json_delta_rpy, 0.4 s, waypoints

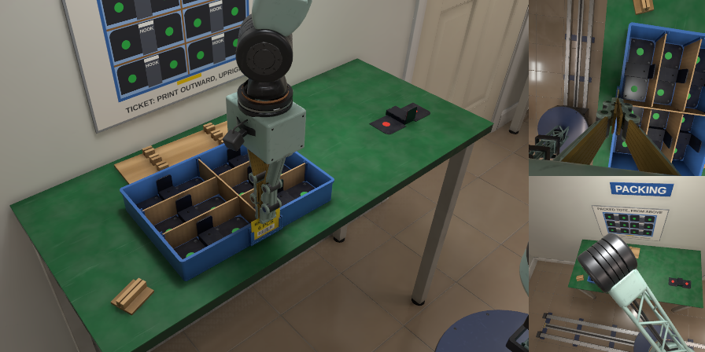R 462 508 79, 0 0 -100, 100 -3 0, 0. Camera -104 962 758, 60 -48 -63, -63 -78 -1

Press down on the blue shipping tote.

{"arm": {"position": {"x": 0.0, "y": -0.1, "z": 0.6}, "rotation": {"roll": 0.1, "pitch": -0.1, "yaw": 0.4}, "grip": 0.09}}
